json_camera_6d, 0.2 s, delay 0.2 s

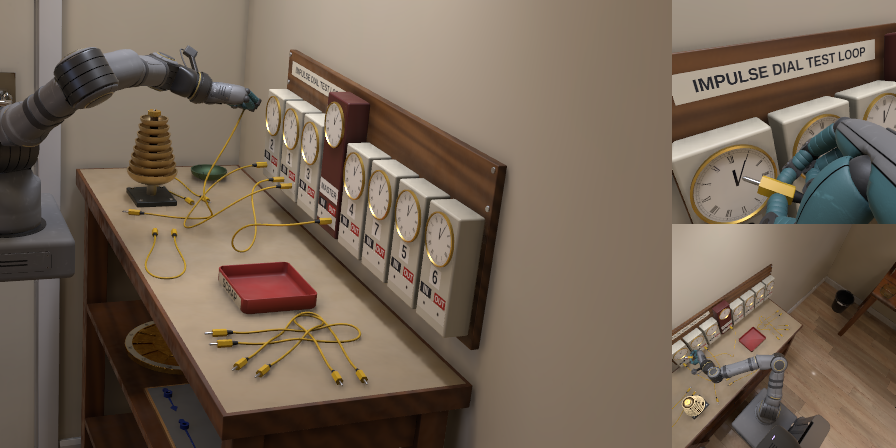R -181 -245 2203, 38 32 87, 90 10 -43, 1, tips 14 28 90, 16 45 91, 5 38 53. Base. Camera 760, 9 -94 -33
{"arm": {"position": [-0.181, -0.245, 2.203], "rotation": [0.226, -0.943, 0.244, 0.897, 0.104, -0.430], "gripper": 0.001, "thumb": [0.014, 0.028, 0.090], "index": [0.016, 0.045, 0.091], "middle": [0.005, 0.038, 0.053]}, "base": [0.000, 0.000, 0.000]}

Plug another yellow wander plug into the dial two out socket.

{"arm": {"position": [-0.210, -0.137, 2.229], "rotation": [0.732, -0.677, 0.079, 0.472, 0.419, -0.776], "gripper": 0.000, "thumb": [0.017, 0.048, 0.076], "index": [0.021, 0.025, 0.075], "middle": [0.005, 0.038, 0.053]}, "base": [0.000, 0.000, 0.000]}
